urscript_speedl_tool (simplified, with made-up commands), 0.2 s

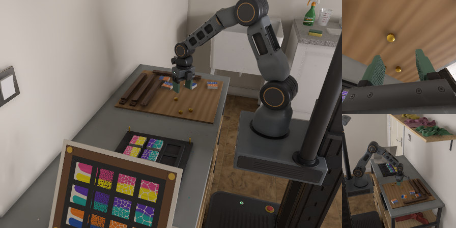R 79 652 1250, 0 100 -1, 81 0 59, 62. Base. Camera 737, 2 54 84, 100 -4 0

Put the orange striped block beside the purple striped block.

speedl(in_tool([0.134, 0.188, 0.012, 0.01, -0.01, -0.61]), a=5)
rq_move(87)
set_base([0.000, 0.000, 0.00])
